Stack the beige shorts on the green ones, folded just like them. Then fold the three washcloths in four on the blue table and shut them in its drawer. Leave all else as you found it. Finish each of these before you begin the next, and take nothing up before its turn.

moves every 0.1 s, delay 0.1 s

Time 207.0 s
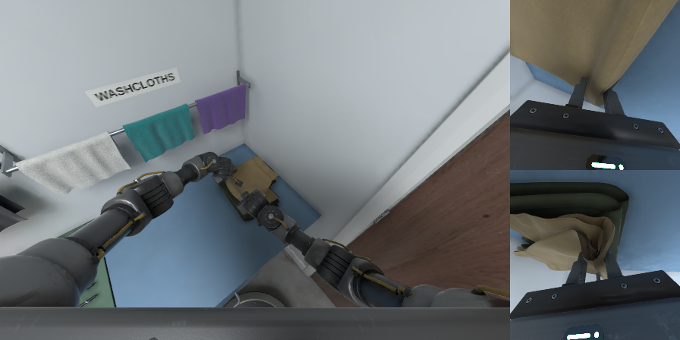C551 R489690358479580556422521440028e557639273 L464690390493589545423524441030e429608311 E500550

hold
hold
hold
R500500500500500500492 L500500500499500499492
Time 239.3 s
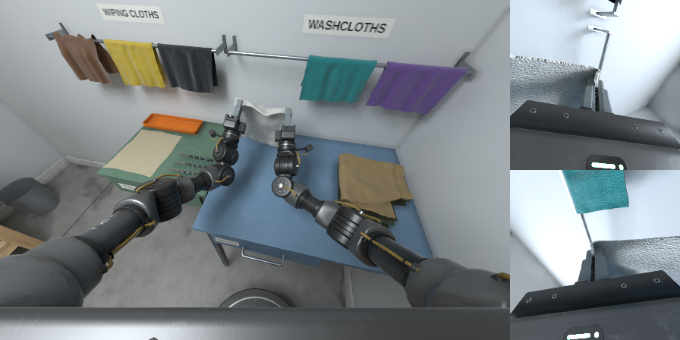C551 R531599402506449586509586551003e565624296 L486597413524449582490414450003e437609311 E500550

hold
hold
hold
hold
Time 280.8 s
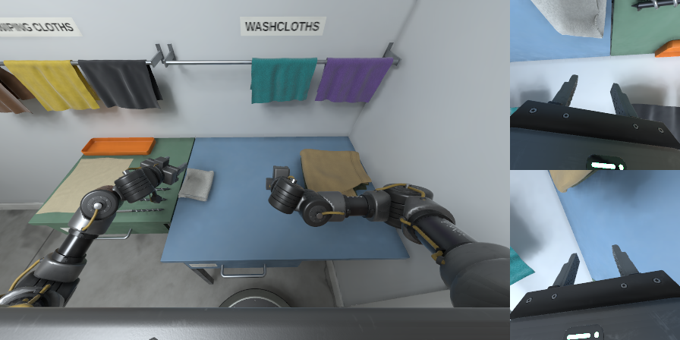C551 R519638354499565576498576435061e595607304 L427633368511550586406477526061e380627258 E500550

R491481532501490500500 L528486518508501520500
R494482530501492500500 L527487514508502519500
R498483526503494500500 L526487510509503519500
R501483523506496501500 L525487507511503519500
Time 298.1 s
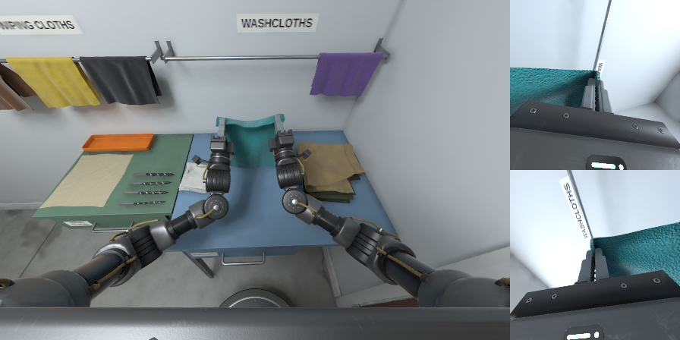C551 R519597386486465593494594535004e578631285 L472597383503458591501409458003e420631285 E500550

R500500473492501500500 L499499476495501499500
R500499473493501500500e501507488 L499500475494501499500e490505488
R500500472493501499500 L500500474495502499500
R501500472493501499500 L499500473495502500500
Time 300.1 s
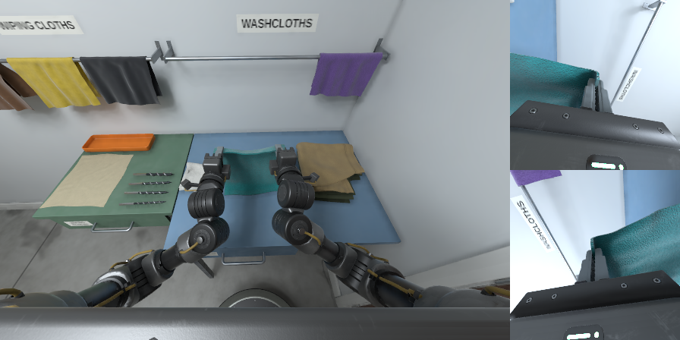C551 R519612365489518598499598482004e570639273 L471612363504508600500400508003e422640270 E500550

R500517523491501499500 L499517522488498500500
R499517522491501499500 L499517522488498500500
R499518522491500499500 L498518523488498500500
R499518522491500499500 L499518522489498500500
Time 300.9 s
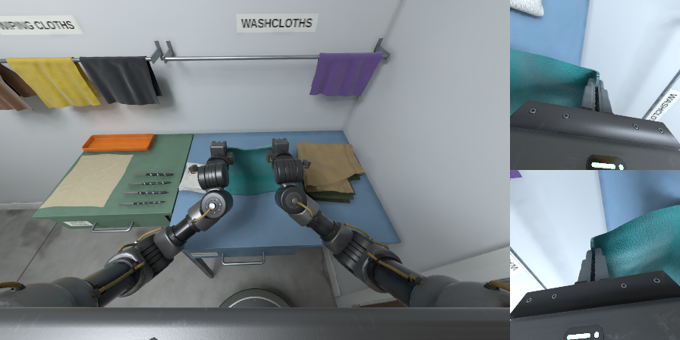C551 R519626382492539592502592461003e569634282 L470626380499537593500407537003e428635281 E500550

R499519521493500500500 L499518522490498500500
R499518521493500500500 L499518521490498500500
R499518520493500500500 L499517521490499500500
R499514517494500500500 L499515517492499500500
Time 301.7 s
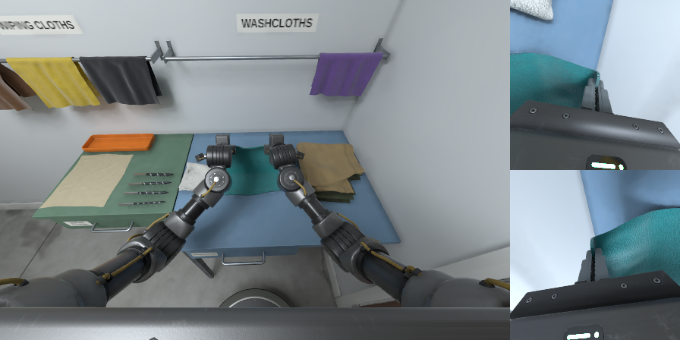C551 R518637396492553585502585447003e561631287 L470638394495556583499417556003e436631288 E500550

hold
hold
hold
hold
R500504498497500499500 L500504498498500499500
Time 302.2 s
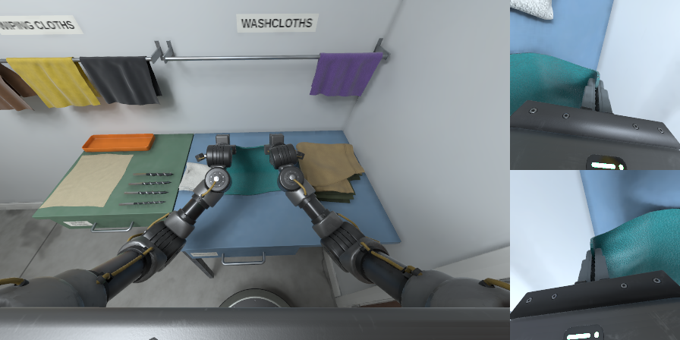C551 R518638396492552585502585448003e561631287 L470637394495556583499417556003e436631288 E500550

R500509496495500499500 L500509496496500499500
R500514493493500499500 L501515491494500499500
R501517490493500500500 L502517487494500499500
R501518486493500500500 L502518483494500499500
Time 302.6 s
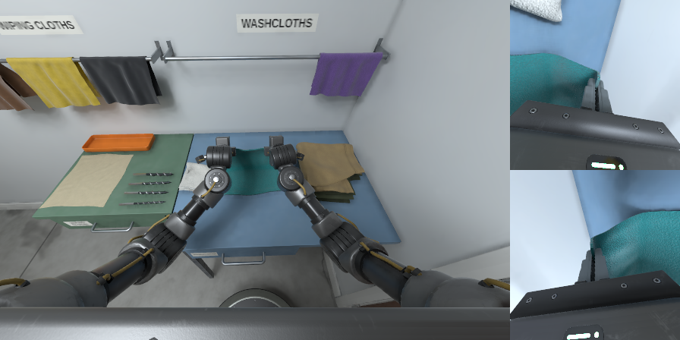C551 R518641394493558581503582442003e560631287 L470641392496560580498420560003e436632287 E500550

R502517484493500499500 L501516481494500499500
R502515482494500499500 L501515480495500499500
R502513481495500499500 L501514480495500500500
R502513480495500499500 L501513479496500500500
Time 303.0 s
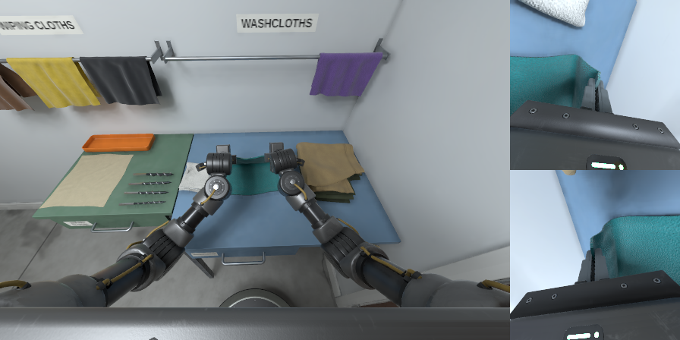C551 R519647388493564576504577436003e561633284 L470647385497565576497424565003e435634283 E500550

R502512480496500498500 L501513479496500500500
R502513480496500499500 L502513479497500500500
R502513480496500499500 L501513479497500500500
R502513480 L501513479497500500500
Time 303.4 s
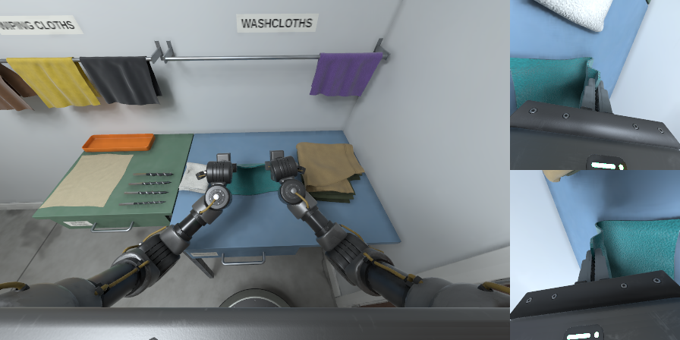C551 R519652381494568573505573432003e564635281 L471652377497568573497427568003e432636280 E500550

R502513481497500499500 L501514480496500500500
R502515481497500500500 L502514480
R502514482497500500500 L502514481497500500500
R502515481497500500500 L502515480
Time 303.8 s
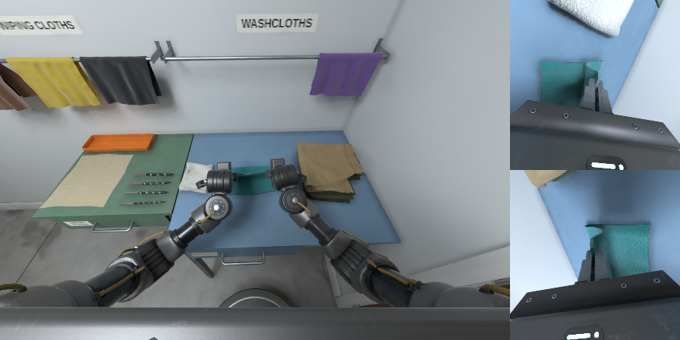C551 R520657374495571570505570429003e567637277 L471657369497571570497430571003e428637278 E500550

R502514481e505506487 L502514481497500500500
R502512485498500500500 L501512484
R501509488 L501509489
R501505494 L501506494
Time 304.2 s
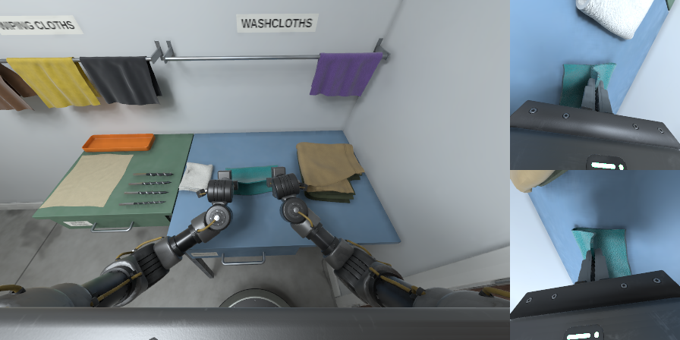C551 R521662367495573568505568427003e569640272 L472662363497573568497431573003e426638275 E500550

hold
L500500499
hold
hold
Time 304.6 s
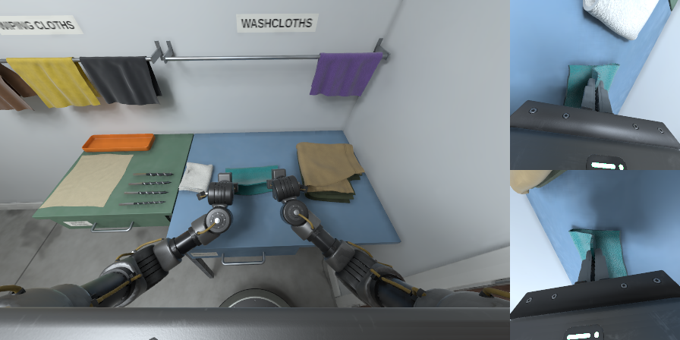C551 R521663366495573568505568427003e570640271 L472663362497573568497432573003e425638274 E500550

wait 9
L500500500
hold
hold
hold
R500502499 L501502499
R501504498 L501504498499500499500
R502507497 L501507496
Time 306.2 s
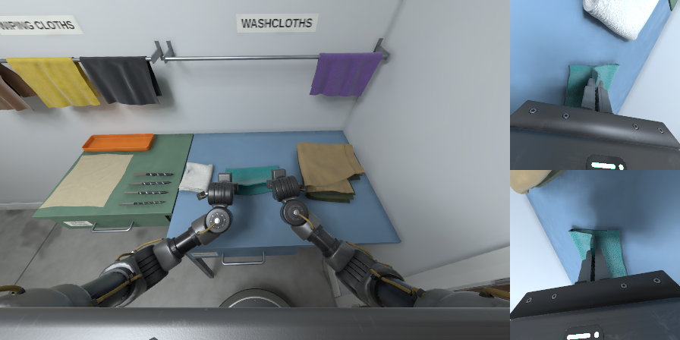C551 R521664366495573568505568427003e570640271 L472664362497573568497432573003e425638274 E500550

R502509496499500500500 L501509495499500500500
R502511496 L502511495
R502510496499500500500 L502511495499500500500
R502509497 L502509496
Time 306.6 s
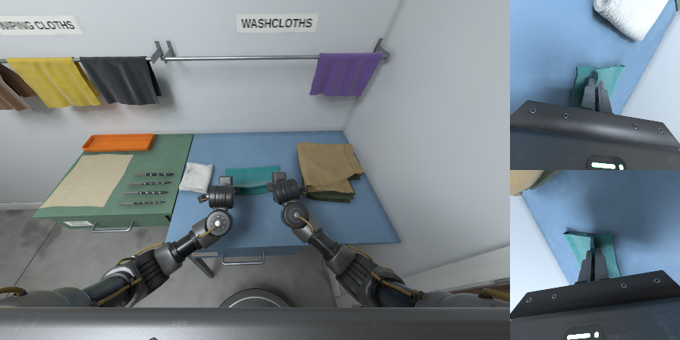C551 R522667365495574567505568426003e570641269 L473667360497574568497432574003e426640272 E500550

R501506497 L501506497
R501504498 L501503498
hold
hold
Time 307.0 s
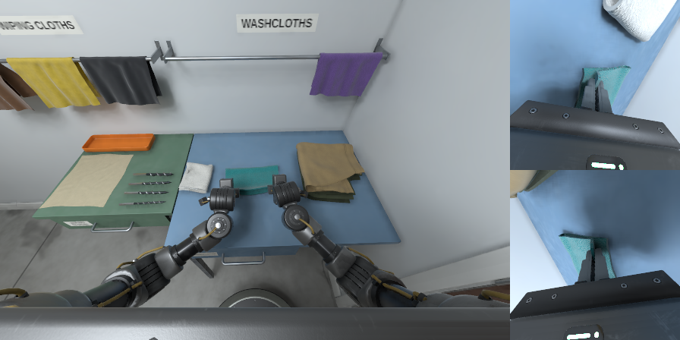C551 R522669364495574567505567426003e570642267 L473669359497574567497433574003e427641269 E500550

hold
R499498502500500500508 L499498502500500500510
R499496503500500500519 L499497504500500500520
R499495505 L499496505
R500496505 L500496505
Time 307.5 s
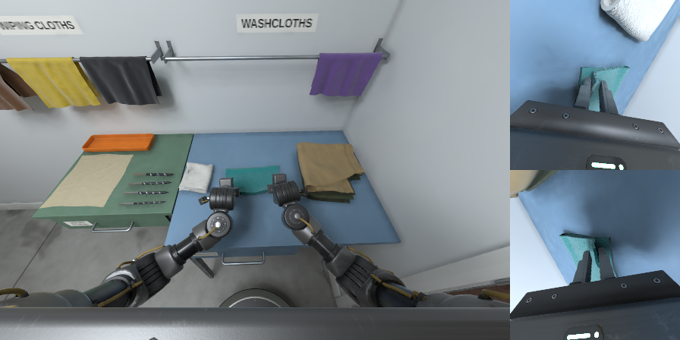C551 R522669364495574567505567426021e570641267 L473669360497574567497433574022e427641270 E500550

R500497503
hold
hold
hold
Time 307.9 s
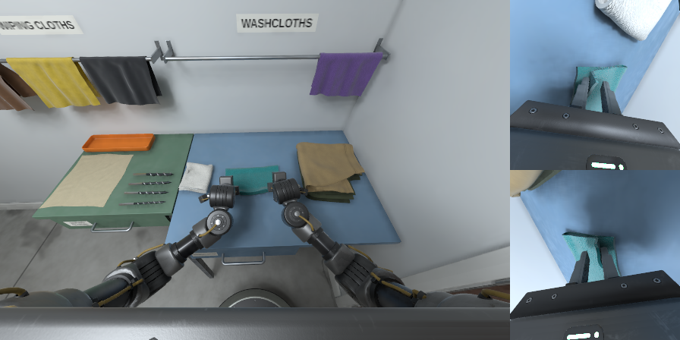C551 R522668365495574567505567426022e569641268 L473668361497574567497433574023e427640271 E500550

R500500496 L500499495e500500500
R501499492 L501498491
R501497485501500500500 L501496485501500500500
R502494481503500500503 L501494482503500500503
R504491480505499501500 L498491481504501499500
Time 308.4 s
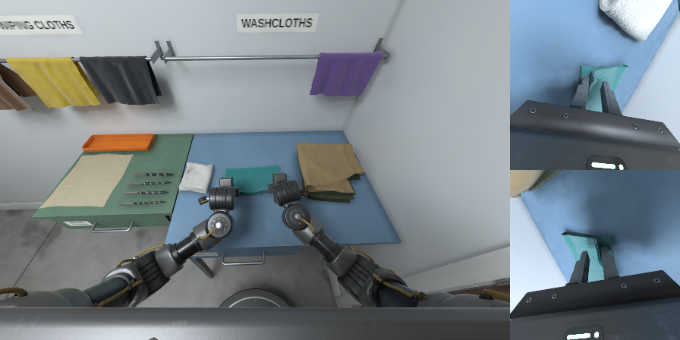C551 R522667363495574567505567426022e572641268 L473667358497574567496432574023e426640271 E500550

R507488482506499502505 L495488484505502497506
R510486485506499504500 L492486488505503495500
R511484487506499505505 L490485490504504493504
R513483489506498507500e514507470 L488483493504505492500
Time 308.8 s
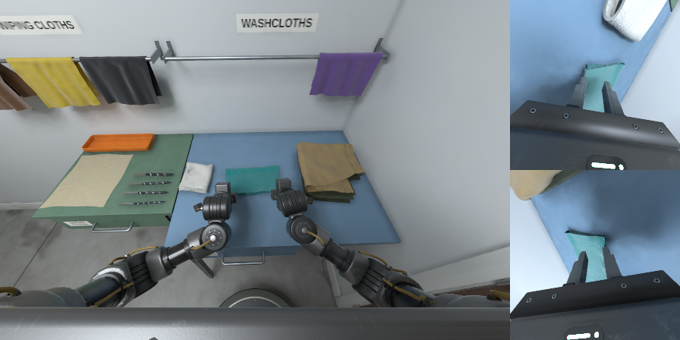C551 R524663356492569572504573431028e580641265 L472663352501570572496428570029e419639270 E500550

R514484491506497507500 L487483494504506491500
R513487493505498506500 L488486495504505492500
R509490495504498505500 L491489495503504494500
R504494497503499503500 L495494497
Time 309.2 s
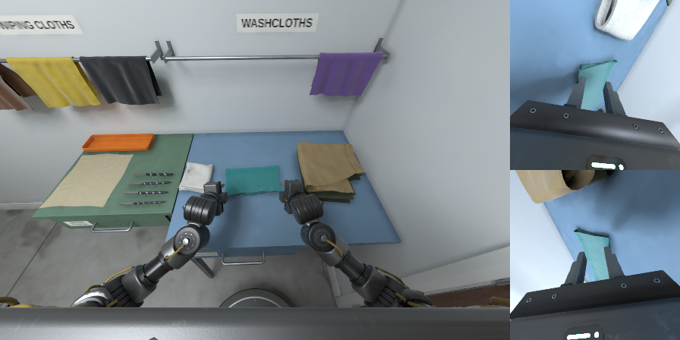C551 R530657352485562577500578437033e586643254 L467657350513566574493426567033e412643255 E500550

L498498499501502498503
hold
hold
hold
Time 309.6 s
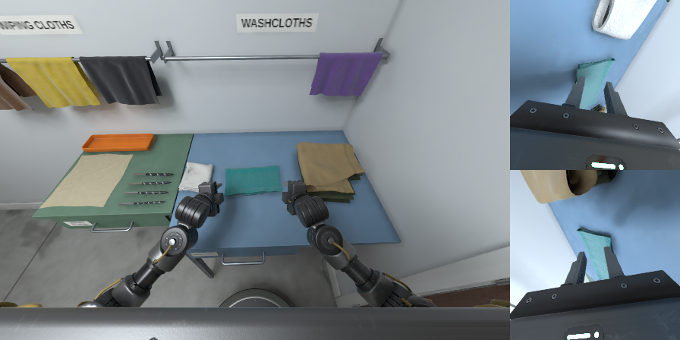C551 R530656351483560578498579439033e588643252 L466656349517564575492425566036e411644249 E500550

hold
hold
hold
L501500501500499500500e498498504
L503499502500499498500e498498506
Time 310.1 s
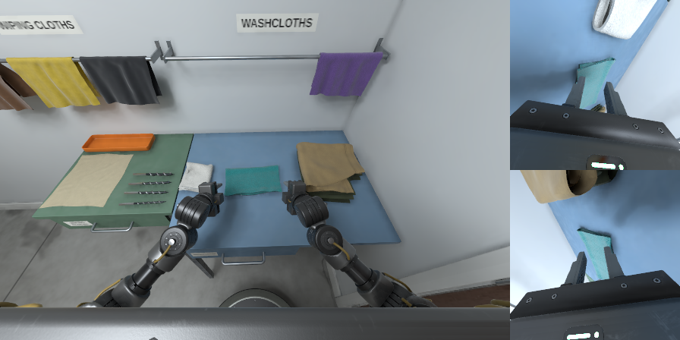C551 R531656351483560578498579439033e588643252 L466656349517564575492425566036e411644249 E500550

L505499504499498497500e498498507
L507498505499498495500e499499508
L509497506499497494500e499498510
L511497506499496492500e499497512
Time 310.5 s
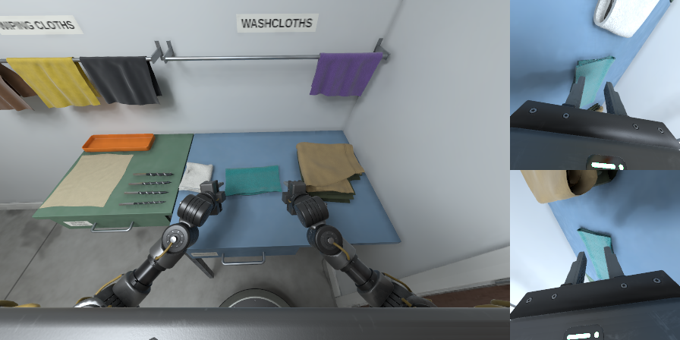C551 R531656352483560578498579439033e588643252 L468655350518564575487426566036e411643252 E500550

L513497506498495491500e499496513
L514497508497495489500e498496516
L515498508496494488500e498495517
L516498509496494487500e498494519
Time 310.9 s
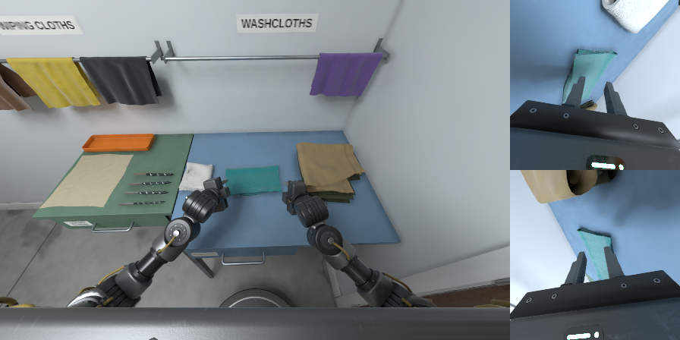C551 R530656352483560578498579439033e587643252 L472654353521563574474430567036e410642257 E500550

L517499508495493487500e499493520
L516499508495492486500e499493521
L515499508494491485500e499492522
L514500508493491485500e498491523
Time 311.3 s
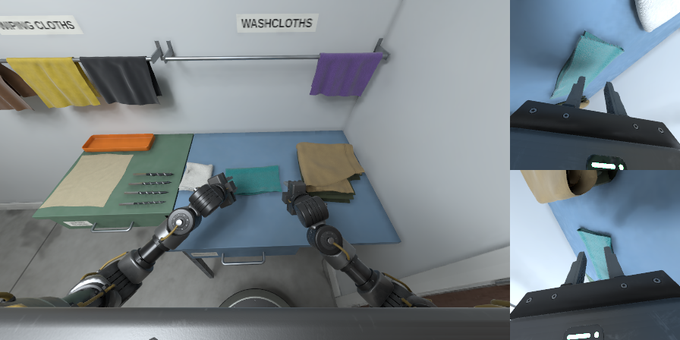C551 R531656352483560578498579439033e588643252 L479654356525564573455441567036e409639264 E500550

L512501508492490485500e498489524
L510502508491489486500e499488524
L508503507490487486500e499487524
L505503507490486486500e499486524
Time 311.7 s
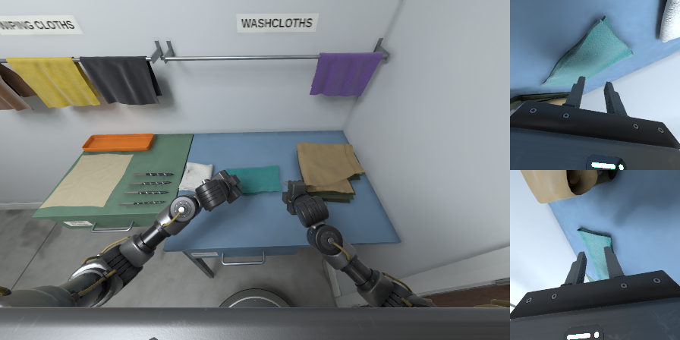C551 R531656352483560578498579439033e588643252 L483654359527566570437458565036e409635273 E500550

L503504507490486486500e498486524
L499504508490485487500e498486524
L497504508490484488500e499485524
L494504507490483489500e499484522
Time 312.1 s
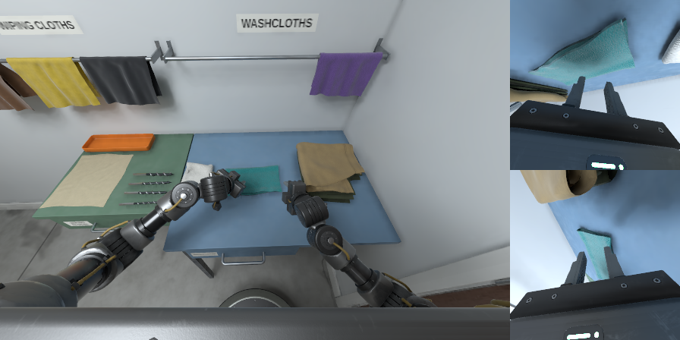C551 R531656351483560578498579439033e588643252 L484656362526570566420478555036e408630283 E500550

L492503507491483490500e499483521
L489503507491483491500e498484520
R500500500 L487502508492483492500e499484520
L485501508493483492500e499484518
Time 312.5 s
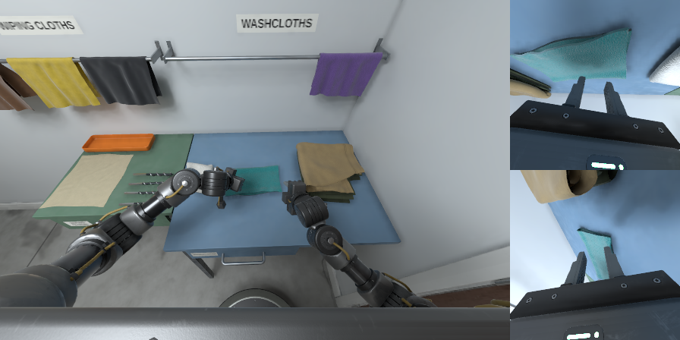C551 R531656352483560578498579439033e588643252 L480657365521575563407494537036e407624291 E500550

L485500507494483493500e499485517
L484500507494483494500e499485515
L485499506495485495500e500486514
L485499506496486495500e499487512
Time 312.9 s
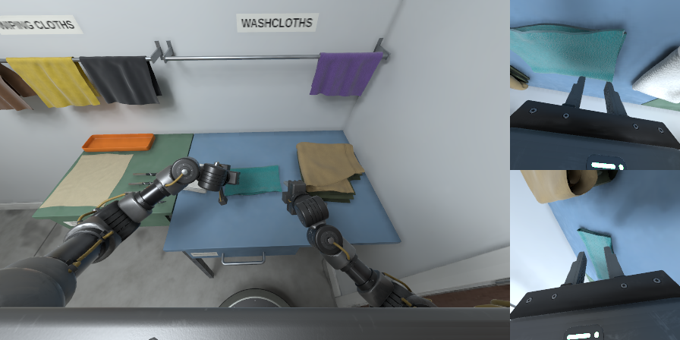C551 R531656352483560578498579439033e588643252 L475657368514578561401505516036e406618297 E500550

L486499505497487496500e499489510
L487498505497488496500e500490509
L489498504498491497500e501491507
L492498503498493498500e500494506
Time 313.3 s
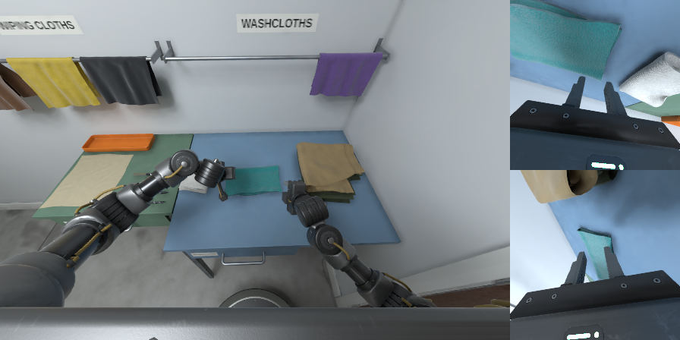C551 R531656352483560578498579439033e588643252 L469656370508580560401511500036e405614301 E500550

L494498502499495499500e501495505
L496498501499496499500e501496503
Le500498502
hold
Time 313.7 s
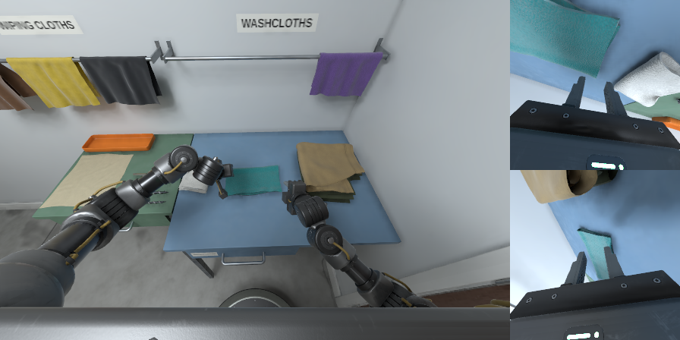C551 R531656352483560578498579439033e588643252 L467656370506580559401512493036e405612303 E500550

L500501500
hold
hold
R504496500501502503500 L500501500
R508492501502505506500 L500502500500500500503
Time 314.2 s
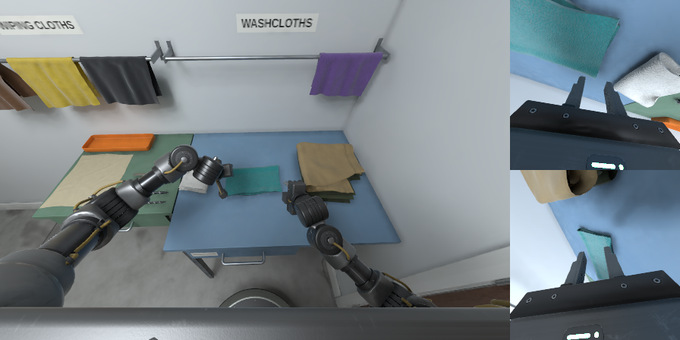C551 R531656352483560578498579439033e588643252 L467656370506580559401512493036e405611303 E500550

R513486502503508509500 L500503501
R516482502504510512500 L501504501500500500506
R519479503505511514500 L500505502
R520479503505512514500 L500506501499500500503
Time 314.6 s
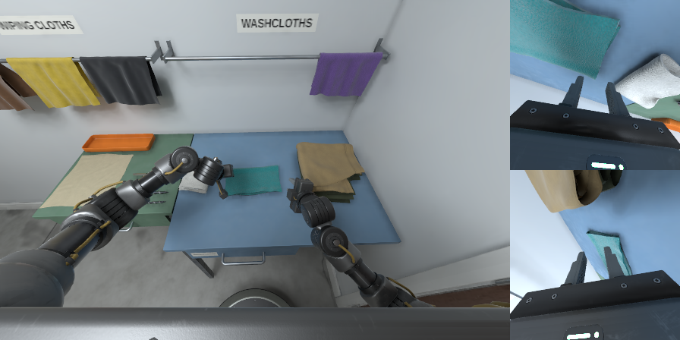C551 R536650352484554582482580443033e588644249 L467657371506580559401512493042e405611303 E500550

R520479503505512514500 L500507501
R520479504505511514500 L501507501
R522477504506511515500 L500508501
R523477505506510515500 L500508501500500500503
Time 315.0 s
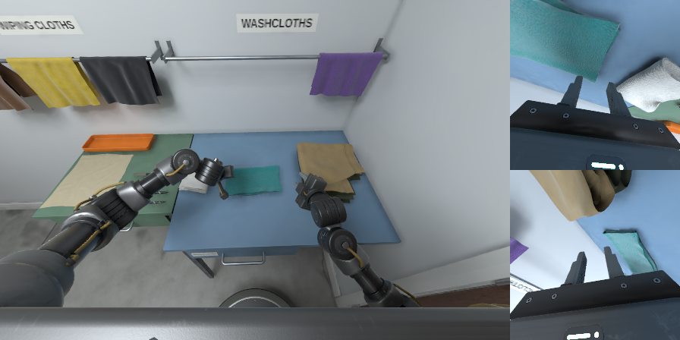C551 R543642354487546588459578453033e589644246 L467660371506581558401512493045e405612302 E500550

R525475505506511515500 L500510501
R527473506506511514500 L500511501
R530470507506511514500 L500514500
R530470508506510513500 L499515500
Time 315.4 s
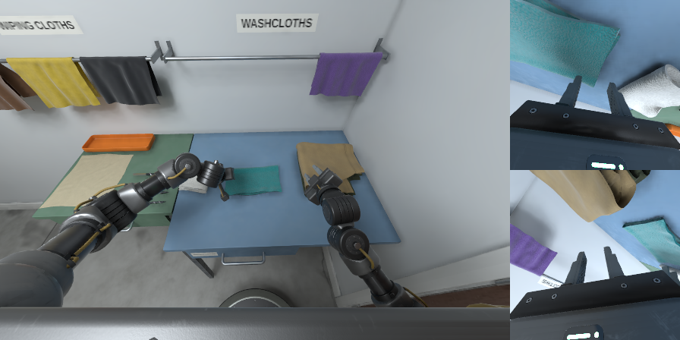C551 R553633355492537593439571466033e591643244 L467664372506581558401512493048e404612302 E500550

R527474508505508510500 L500515499
R522481507503506507500 L500512500
R513489505 L500508500
R505495502501502501500 L500503500500500500500
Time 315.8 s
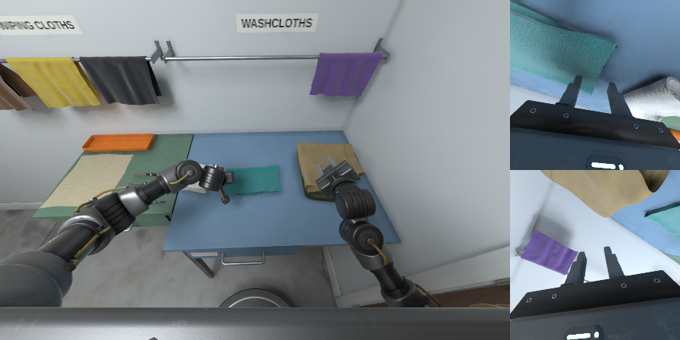C551 R562624358497531595427565476033e596642246 L467669372505581558401512492048e404613301 E500550

hold
hold
R500500500
L500502500
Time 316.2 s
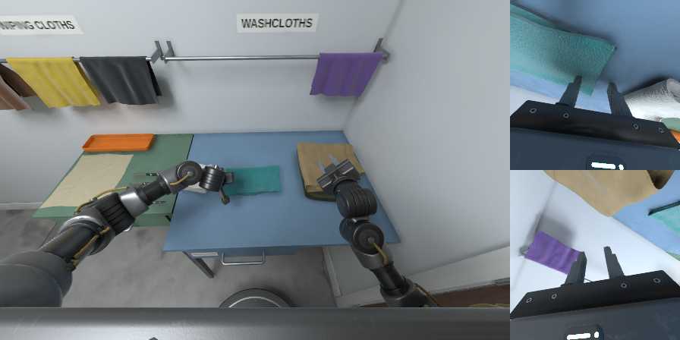C551 R563623359498531595427565478033e596642246 L467669372505581558401512493048e404613301 E500550

L500506500
L500507500
hold
hold
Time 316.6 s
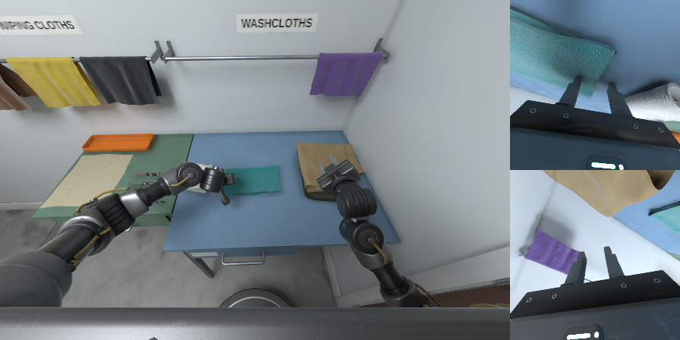C551 R563623359498531595427565478033e596642246 L467671372505581558401512493048e404613300 E500550

hold
L501502500500500500495
L502502500500500499490
L503502500500500498500
L504501500499500497492
L504501500500500497500
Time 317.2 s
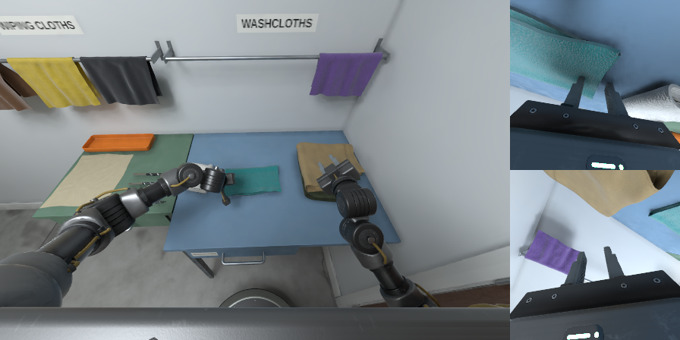C551 R563623359498530595427565478033e596642246 L468671372506581559401513492038e404614300 E500550

L504501500500500497496
L504501501500500497500
L504501501500501496494
L505501501500501495500
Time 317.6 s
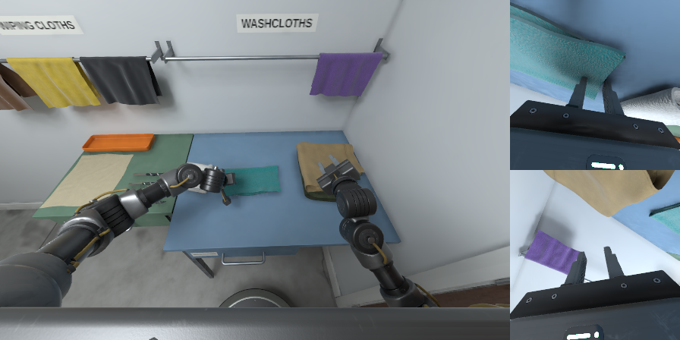C551 R563623359498530595427565478033e596642246 L469671372509581558402516492029e403614300 E500550

L503501500500500495495
L504501501500500494500e494499498
L503501501501500492495e491499497
L504501501501500489500
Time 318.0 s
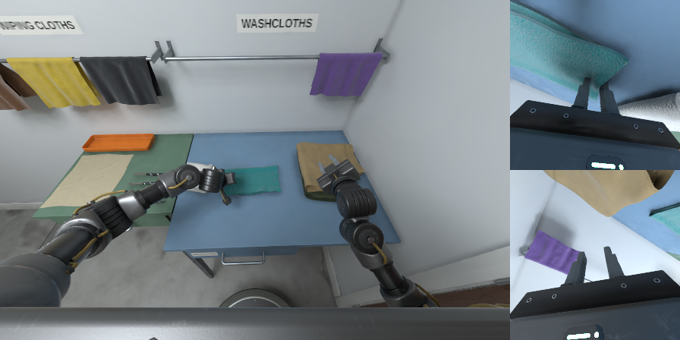C551 R563623359498530595427565478033e596642246 L470671372514580558403522492019e402614299 E500550

L503501501501500488495
L504502501501500490500
L503502501500500494497
L503502501
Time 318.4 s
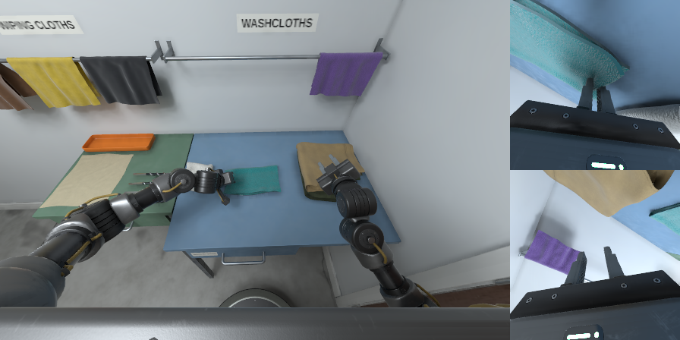C551 R563623359498530595427565478033e596642247 L471671372524577560407535493009e398614296 E500550

L503501501
L503501501
L504501501
hold
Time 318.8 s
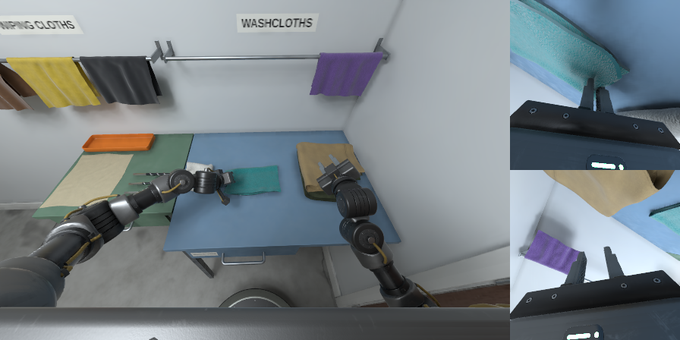C551 R563623359498530595427565478033e596642246 L472671372526576559407537493006e398615296 E500550

hold
hold
L502494501501500500500
L505486501502500500500
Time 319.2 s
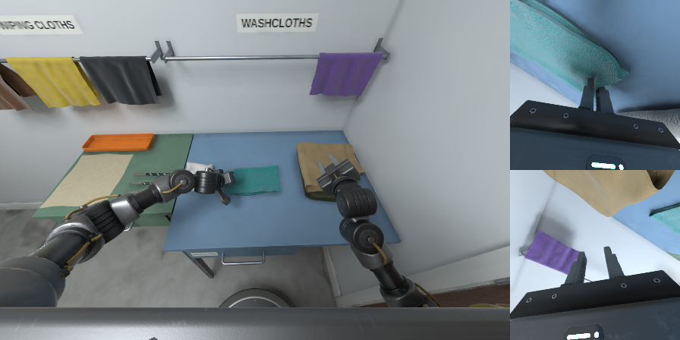C551 R563623359498530595427565478033e596642246 L473671372526576559407537493006e398615296 E500550

L511476502504499501500
L517470502504498501500
L523469502505498501500e515496511
L526472502505498501500e518496512
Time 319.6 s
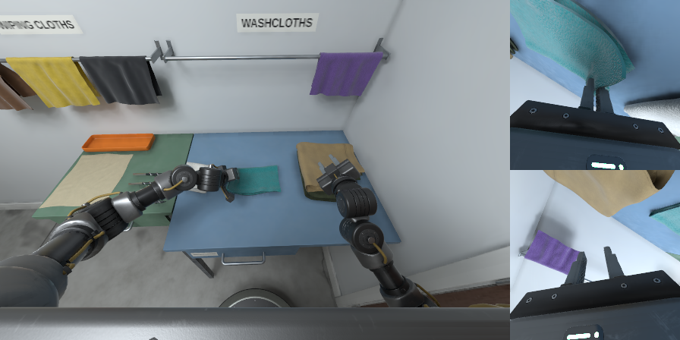C551 R563623359498531595427565478033e596642246 L477662372524574563407537493006e400614297 E500550

L530477502505498502500e523497513
L532481503504498502500e528499513
L535486503504499502500e530499512
L536490503503499502500e531498512
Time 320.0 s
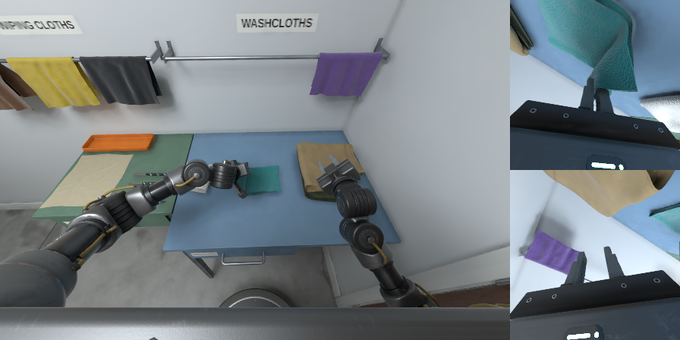C551 R563623359498531595427565478033e596642246 L488654373521570568407535493006e408613302 E500550

L531495501502499501490e527497510
L523497501
L513499501501500500500
hold
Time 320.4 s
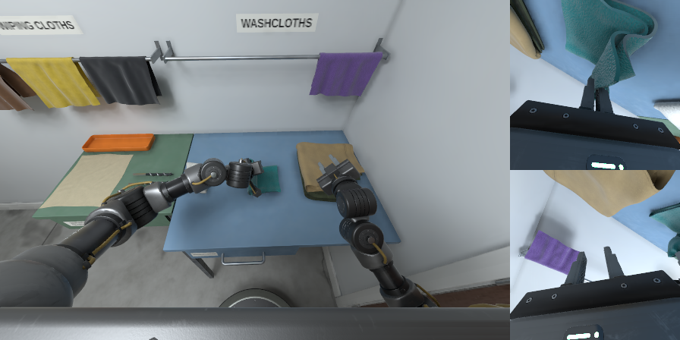C551 R563623359498531595427565478033e596642246 L499652374520569570406534493005e418613306 E500550

hold
hold
hold
hold
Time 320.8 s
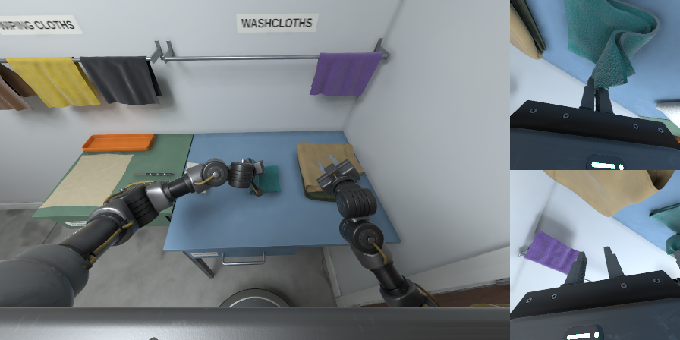C551 R563623359498531595427565478033e596642246 L500652374520569570406534493005e419612306 E500550

hold
hold
L505502500500500501500
L511504500
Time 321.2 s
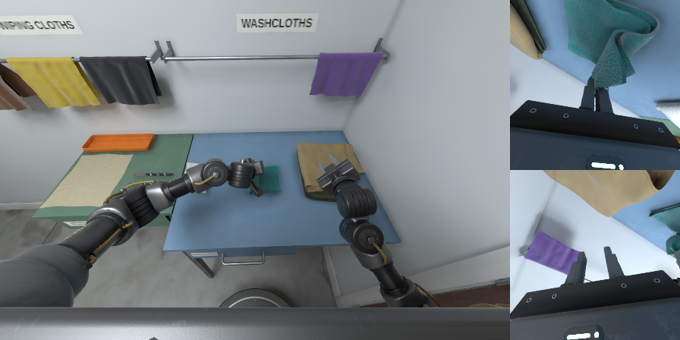C551 R563623359498531595427565477033e596642246 L500652374520569570406534493005e419612306 E500550

L520507501500500503500
L525509502500500503500
L528511502500500504500
L528512502499501504500
